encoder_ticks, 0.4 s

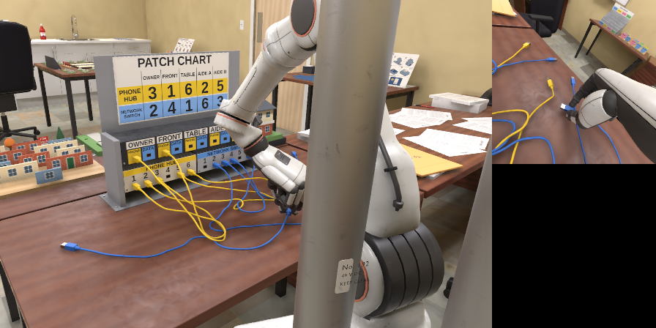R joints -9 22 108 -59 90 129, 537 -65 39, 15 -11 -98, -61 -80 0, 0, tips 21 52 176, 24 81 178, 9 65 87, -15 61 78, -32 60 71. Torso joints 369. Base. Camera -305 305 508, 90 -26 -36, -27 -96 2
1942,2293,3279,1374,3073,3519,0,21,52,176,24,81,178,9,65,87,-15,61,78,-32,60,71,369,0,0,2048

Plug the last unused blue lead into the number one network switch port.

1940,2288,3271,1370,3088,3507,0,25,69,171,26,65,172,9,65,88,-15,62,77,-31,60,72,369,0,0,2048
